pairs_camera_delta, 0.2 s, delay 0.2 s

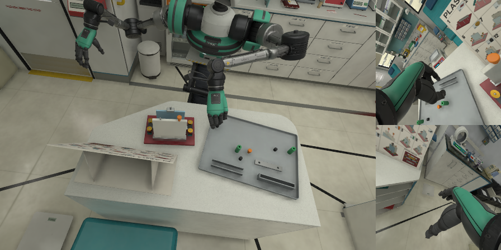R -455 -323 950, -8 54 84, -45 73 -51, 96, tips 15 -12 123, 21 106 124, 4 106 125, -13 107 122, -28 104 102. L 103 -12 799, 13 61 78, 7 -79 61, 17, tips 15 -25 124, 15 -69 126, 7 -44 73, -10 -40 66, -22 -39 59. Base. Camera 868, 8 -55 -83

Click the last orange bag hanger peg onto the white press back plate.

R: position x=+0 y=+0 z=+0 rotation rx=+0.0 ry=+0.0 rz=+0.0 thumb thumb_x=+0 thumb_y=+0 thumb_z=+0 | L: position x=+94 y=+38 z=+43 rotation rx=+1.3 ry=+3.3 rz=-0.3 thumb thumb_x=+0 thumb_y=+0 thumb_z=+0 index index_x=+0 index_y=+0 index_z=+0 middle middle_x=-1 middle_y=+0 middle_z=+1 ring ring_x=+0 ring_y=+0 ring_z=+0 little little_x=+0 little_y=+0 little_z=+0 | base forward=+0 left=+0 turn_left=+0.0
